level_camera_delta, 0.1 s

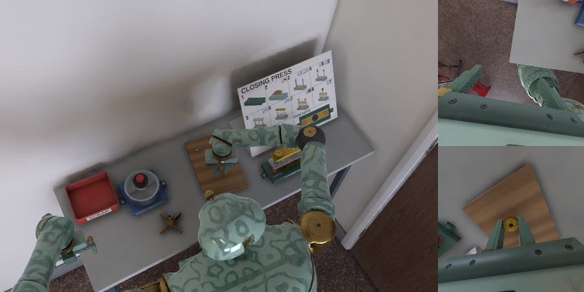R 55 1495 829, 0 100 0, -100 0 -6, 27. L -381 1328 436, 0 100 0, 91 0 42, 110. Base. Camera 1559, 3 85 53, 100 -3 0

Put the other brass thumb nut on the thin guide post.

R528453510500461500473 L500500500 B500500500
